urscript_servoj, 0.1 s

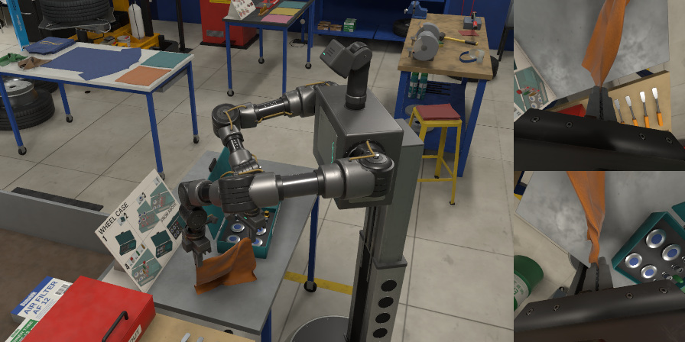R joints 86 -4 -113 104 -69 -9 -13, 388 2 1010, 0 0 -100, 49 -87 0, 2. L joints 91 7 -120 72 -62 9 7, 582 110 1022, 0 0 -100, -49 87 0, 2. Torso joints 937. Base. Camera 530 1337 2168, -10 -83 -54, -99 13 -2
servoj([1.4965, -0.0639, -1.9678, 1.8089, -1.2024, -0.1651, -0.2249]) # right
rq_move(250) # right
servoj([1.5839, 0.1142, -2.0926, 1.2648, -1.0761, 0.1650, 0.1274]) # left
rq_move(250) # left
set_torso([0.937])
set_base([0.000, 0.000, 0.0000])

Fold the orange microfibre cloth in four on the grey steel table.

servoj([1.5030, -0.0685, -1.9616, 1.8144, -1.2080, -0.1595, -0.2143]) # right
rq_move(248) # right
servoj([1.5915, 0.1229, -2.0886, 1.2812, -1.0805, 0.1629, 0.1319]) # left
rq_move(249) # left
set_base([0.000, 0.000, -0.0004])
